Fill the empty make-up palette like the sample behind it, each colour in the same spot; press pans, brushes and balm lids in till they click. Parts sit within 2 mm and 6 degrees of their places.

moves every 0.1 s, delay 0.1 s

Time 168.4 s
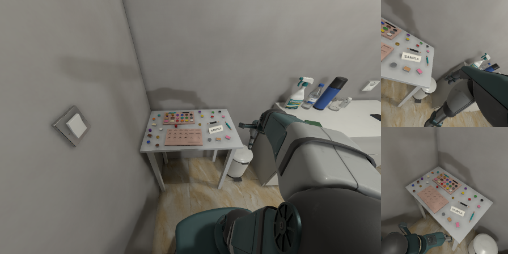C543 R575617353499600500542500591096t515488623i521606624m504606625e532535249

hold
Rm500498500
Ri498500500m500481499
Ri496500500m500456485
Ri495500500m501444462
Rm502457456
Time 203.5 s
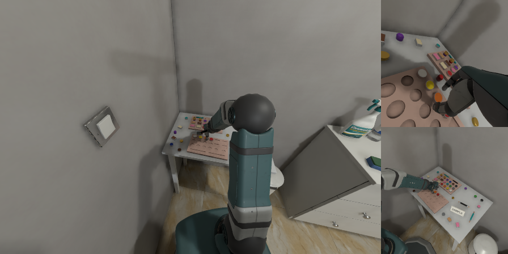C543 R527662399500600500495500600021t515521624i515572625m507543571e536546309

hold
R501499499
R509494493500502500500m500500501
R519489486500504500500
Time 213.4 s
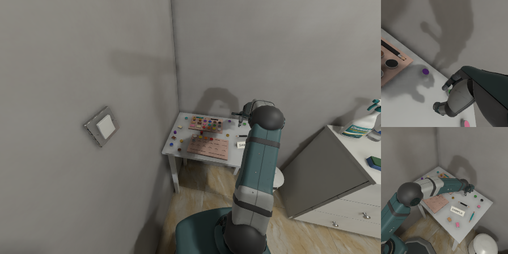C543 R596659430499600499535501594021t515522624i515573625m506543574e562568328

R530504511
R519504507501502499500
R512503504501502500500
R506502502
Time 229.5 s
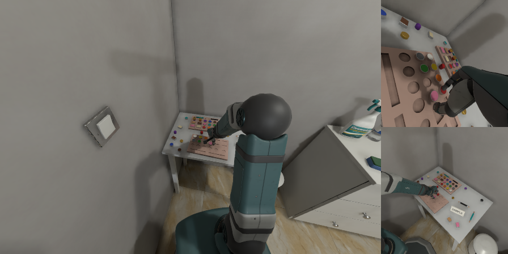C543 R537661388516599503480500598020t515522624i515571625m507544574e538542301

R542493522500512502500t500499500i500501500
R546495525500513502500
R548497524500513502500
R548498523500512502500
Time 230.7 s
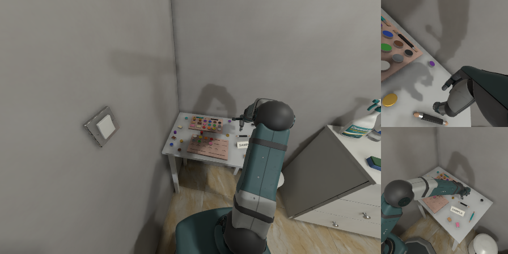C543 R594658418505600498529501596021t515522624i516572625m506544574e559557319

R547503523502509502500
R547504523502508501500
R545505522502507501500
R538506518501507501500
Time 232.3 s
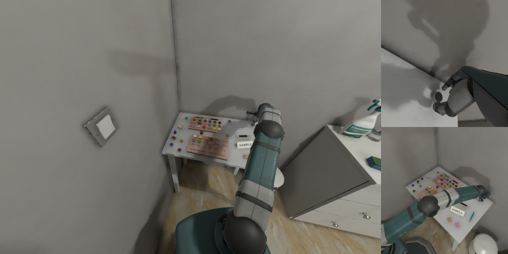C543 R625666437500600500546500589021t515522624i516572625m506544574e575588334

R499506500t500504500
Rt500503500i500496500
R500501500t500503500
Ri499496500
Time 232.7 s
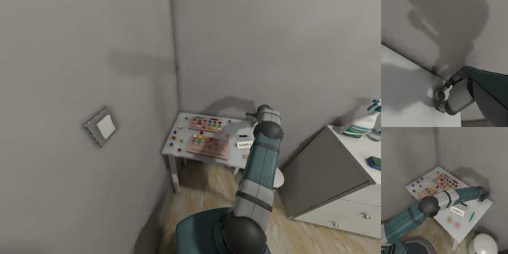C543 R624668437500600500546500589014t515526624i516568625m506543574e575589335

R500500500t499503500i499496500
Rt500499500i499500500
Rt500503499i501496499
R500499500t501507498i502492498m501500497
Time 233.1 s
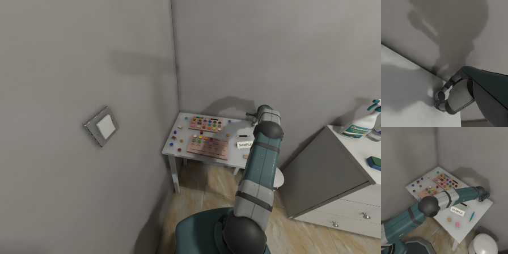C543 R624668437500600500546500589013t515527624i515566626m506543574e575589335

R500492500t501510498i502490497
R498485499m500500497
R489482495500499500500t501510498m500500497
R477485490500498500500m500500497
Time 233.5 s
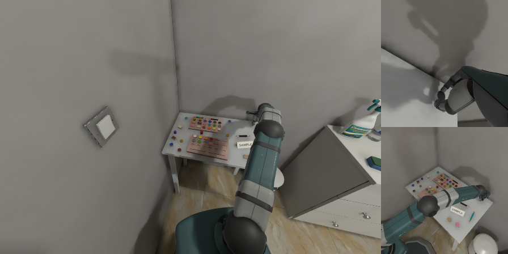C543 R624664436500600500546500589011t515528624i516564625m506544571e575587334

R464487485500496500500m500500497
R454491480500495500500m500500497
R450493478500494500500
R449495478499494500500m500500497
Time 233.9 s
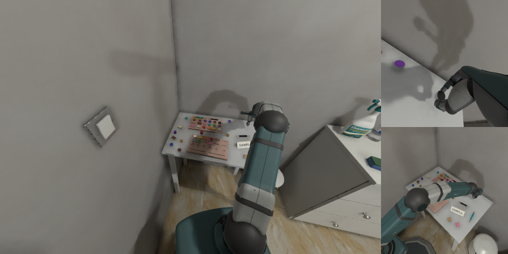C543 R608659429500600501541499591011t515528624i516565625m506544567e568572329

R449496479499493500500
R449497479499493500500
R449498479500493501500m500501498
R448499479500493501500
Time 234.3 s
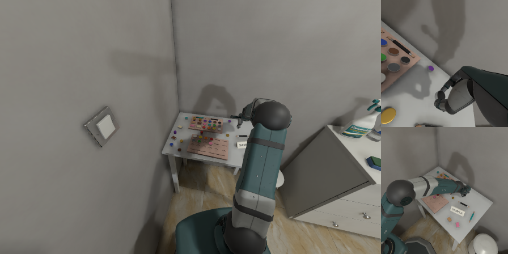C543 R586657420501600501531499595011t515528624i516565625m506544564e558559321

R448499479499492501500
R448499480499492500500
R447500479499491500500
R447500479499491500500
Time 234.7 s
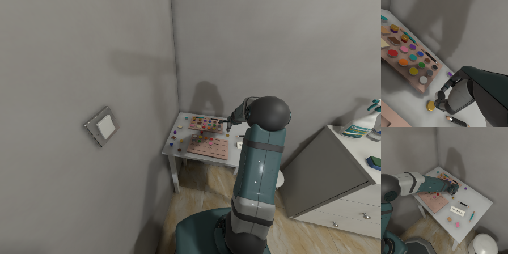C543 R565657411500600501520499598011t515528624i516565625m506545563e550551314

R447500479500491501500
R447501479500491501500
R448501479500490500500
R448502479499489500500
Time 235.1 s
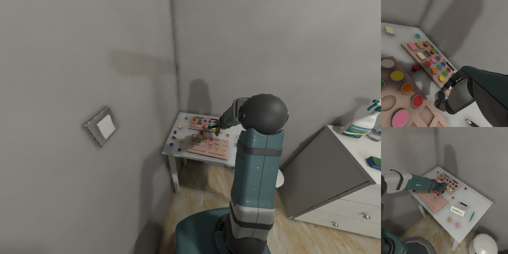C543 R543657402500600501506499600011t515528624i516565625m506545563e542546308

R447503479499489500500
R446503479500489501500
R447504479500489501500
R449505479499489501500
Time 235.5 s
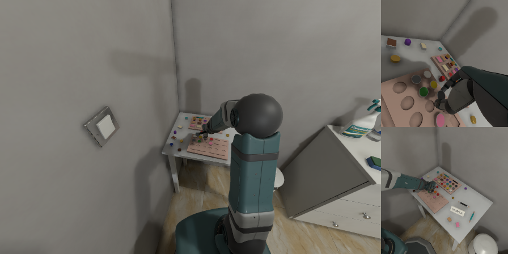C543 R522658392500600501490499599011t515528624i516565625m506545563e535543303

R457506482499490500500
R466506486500492500500
R477506491500495501500
R485505495
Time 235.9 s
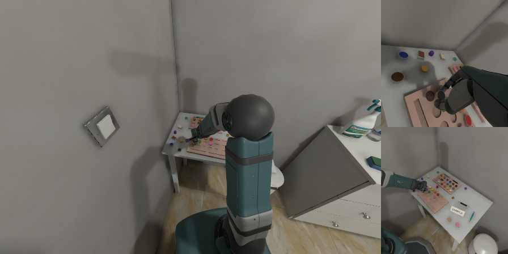C543 R506661386501600500476500597011t515528624i516565625m506545563e530543301

R492503497500499500500
R497501499500499500500
hold
hold
R500503500
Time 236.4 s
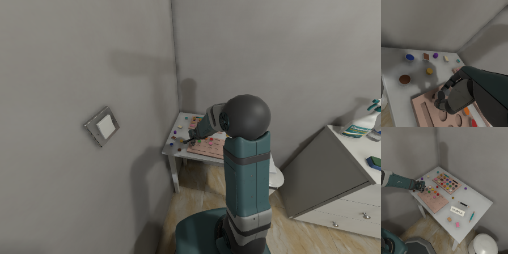C543 R503662385500600500475500597011t515528624i516565625m506545563e529543301

R501506499
R501507500
R500505500
R500503500
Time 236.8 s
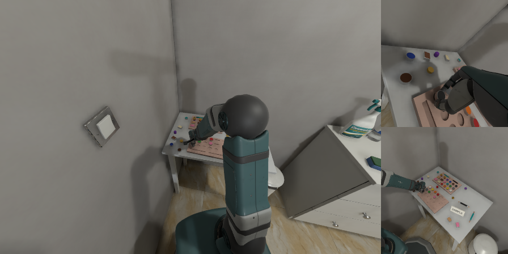C543 R504664385500600500475500597011t515528624i516565625m506545563e528544303

R500503500
hold
Rt501507498i500494498
Rt501502500i500498500
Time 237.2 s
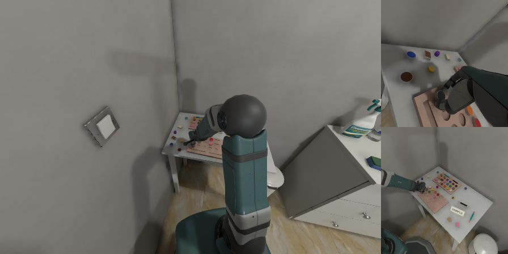C543 R503665385500600500475500597011t515528624i516564625m506545563e528544304

Rt500499500i500501500
Rt500498500i501503500
Rt500498500
Ri500501500
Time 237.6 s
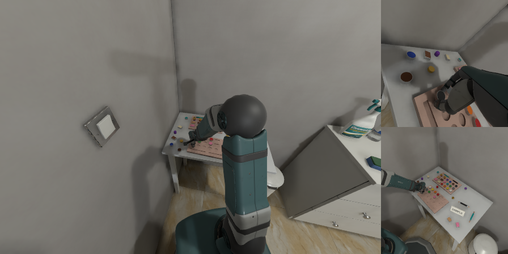C543 R503665385500600500475500597013t516527624i516566625m506545563e528544304

R500499500t500495500i500504500m500500501
R500494500t500493500i499504500m500499505
R500490500t500495500i499504500m500498507
R501492500m500499507
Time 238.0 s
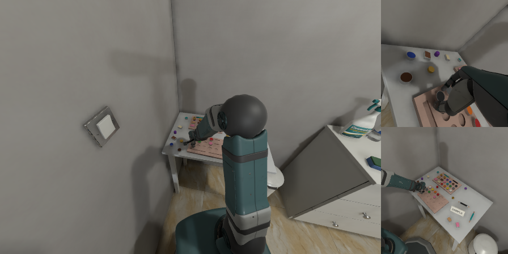C543 R503664385500600500475500597019t515523624i516570625m506544564e528544303

Ri500502500m500500506
R500500500m500501504
hold
R499499499t500501500m500500502
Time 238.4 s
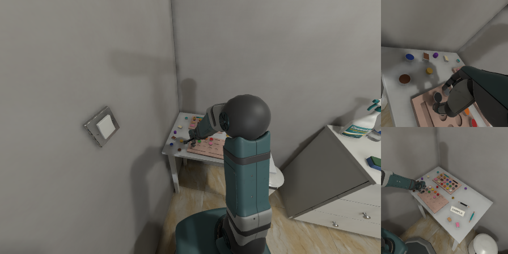C543 R504662385500600500475500597022t515520624i516573625m506543573e529543302

R492494495500498500500t500505500i500497500m499500500
R482490490500496500500t500500501i500501500m500500501
R472493483500493500500t500503500i500497500m500500499
R465499480500491500500t500498500i499500500m500500501
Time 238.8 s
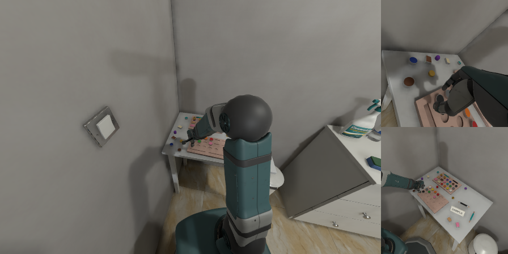C543 R500660382500600500472500596020t515523624i516572625m506544574e528542299

R467504482500491500500
R474506485500493500500
R482506489
R488504494500498501500
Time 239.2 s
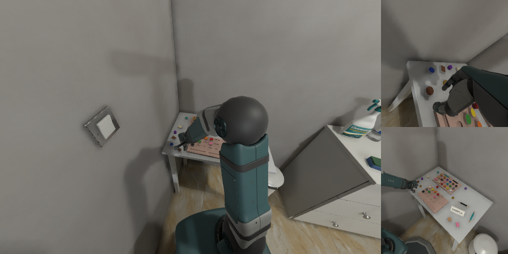C543 R488661375500600500461500592021t515521624i515572625m506543574e525542297

R494502497500499500500
hold
hold
R499500500500500500500
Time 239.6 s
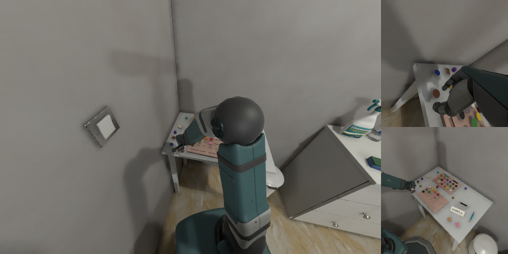C543 R485662373500600500459500591021t515521624i515572625m506543574e523542297

hold
hold
R495504503500499500500
R491508506
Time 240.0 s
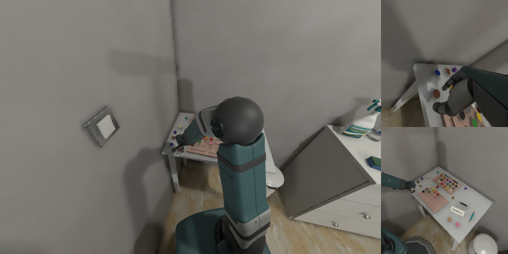C543 R484662374500600500459500591021t515521624i515572625m506543574e523542297

R493511505
R498511501t500505500i500496500
R500508499
R500506500t500505500
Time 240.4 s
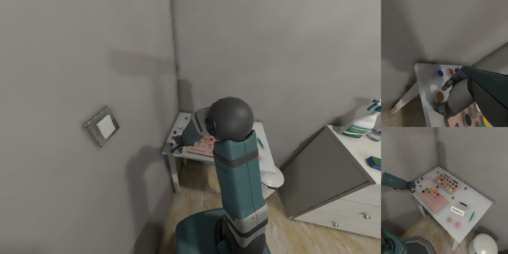C543 R482667375500600500458500591019t515523624i515571625m506543574e521544301

R500503500t500504500i500496500
Rt500504500i500496500
Rt500504500
Rt500501500
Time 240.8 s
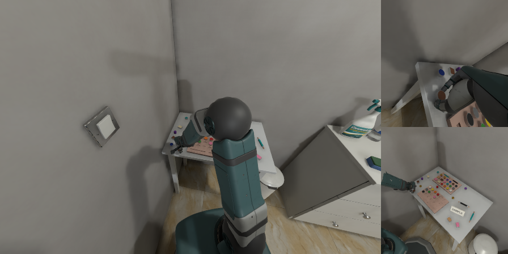C543 R482668375500600500458500591012t516528624i515567625m506543574e520545302

Rt500503499i500497499m500500499
Rt500506498i501493498m500500497
R500499500t500510497i501490497
R500492500i501491498m500500497
R501485500m500500497
R508481502500502500500t501509498m500500497
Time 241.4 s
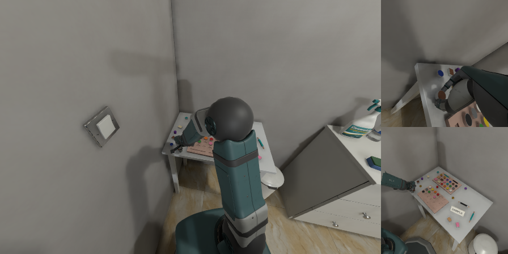C543 R482666375500600500458500591010t515529624i515565625m506544571e521544301

R518482504500504500500m500500497
R531487506500507500500m500500497
R541492509500509500500
R546498510500511500500m500500497
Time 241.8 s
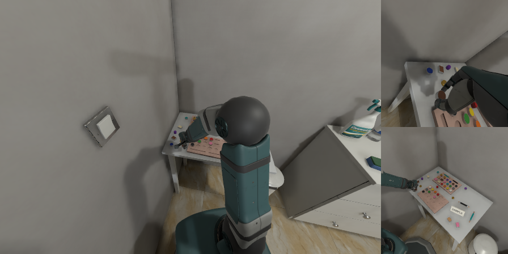C543 R491659377500600500465499594010t515529624i515565625m506544567e525541297

R546502511500511500500
R539505509500509499500m500500497
R530507506500506499500
R521507504500504499500
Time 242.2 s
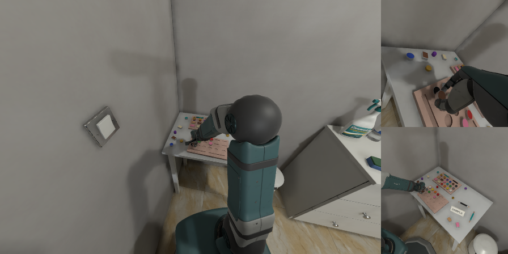C543 R508660381500600500478500598010t515530624i515565625m506544564e530541297

R514505503500503500500m500501499
R507503502
hold
R501500500
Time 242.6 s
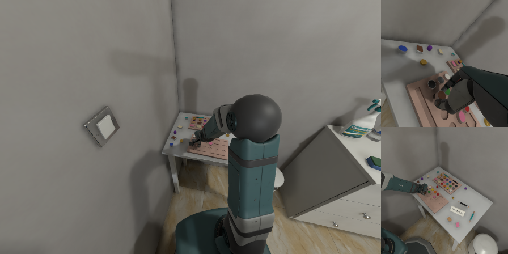C543 R513662382500600500482500598010t515530624i515565625m506545563e532541299

hold
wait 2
R500503500
R500506500
R500507500
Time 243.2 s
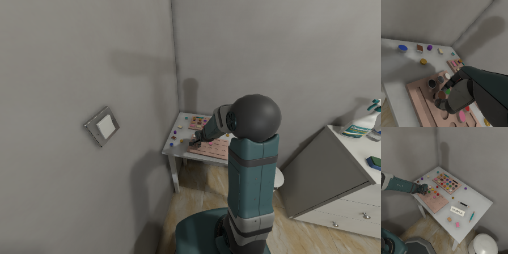C543 R513663382500600500482500598010t515530624i515565625m506545563e532542299

R500505500
R500503500500500500500
R500503500
hold
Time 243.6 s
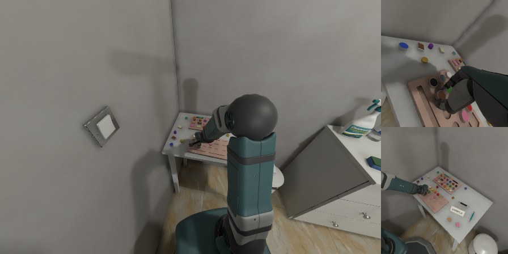C543 R513665382500600500482500598010t515530624i515565625m506545563e532542301

Rt500506498i501493498
Rt500502500i500498500
Rt500499500i500501500
Rt500498500i500503500
Rt500498500
R500500500
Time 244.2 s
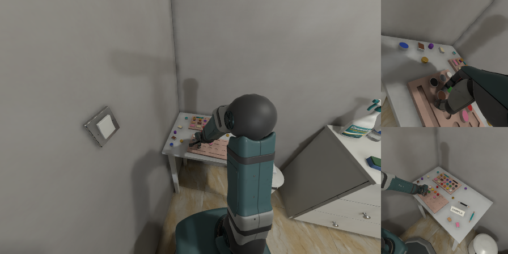C543 R513665382500600500482500598013t515528624i515567625m506545563e531543301

R500499499
R501494498
R501489498t500498500m500499504
R500491498m500499505
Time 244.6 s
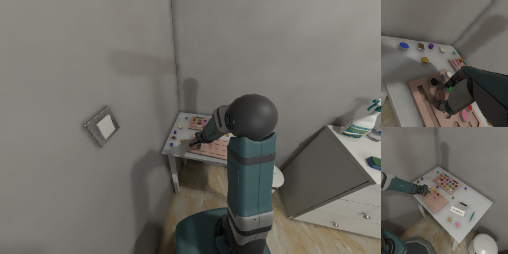C543 R513664381500600500482500598015t515527624i515568625m506545563e532542300

Rm500500506
Rm500500506
Rm500500505
R502499502t500496500i500504500m500499504
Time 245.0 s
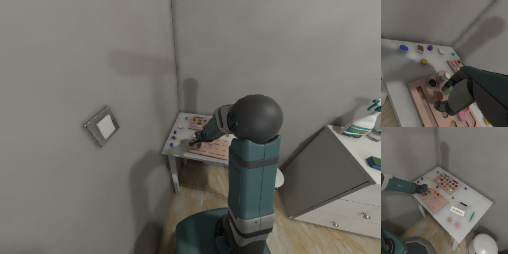C543 R513662381500600500482500598016t515525624i515569625m506544569e532541298

R509495509500502500500m500500502
R518491517500504499500m500500502
R528491526500506499500
R536493533500507499500
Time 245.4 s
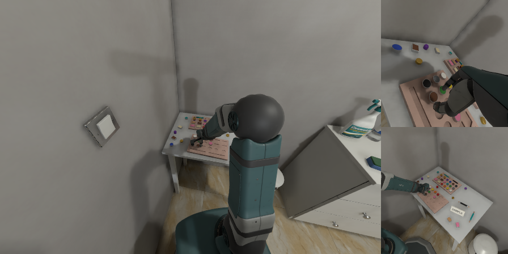C543 R517660385500600500485500599021t515522624i515572625m506543573e533541299

R539495536500507498500
R540496537501506498500
R541498537501506498500
R541499536500506498500
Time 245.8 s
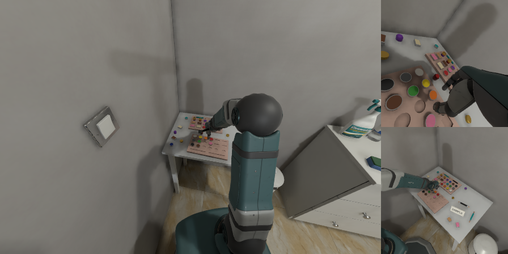C543 R532658399502600500494500600021t515521624i515573625m506543574e537545306

R541500536500506498500
R541500536501505498500
R540501536501505498500
R540501537501504498500
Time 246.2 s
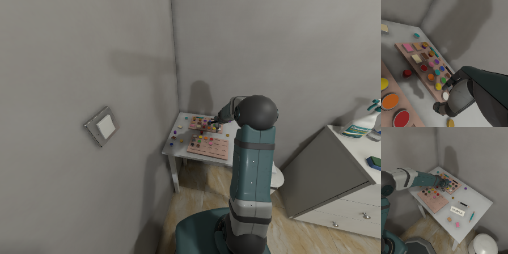C543 R548657415505600499503500600021t515521624i515573625m506543574e543552316

R540502537500504498500
R540503536500504498500
R540504535501504498500
R538505535501503498500
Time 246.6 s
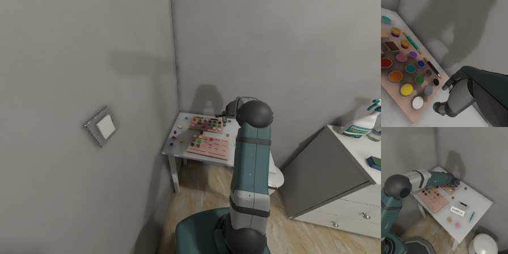C543 R565658431507600499509501600021t515521624i515573625m506543574e549562326

R531506529
R524506521501502499500
R516505514
R510504509
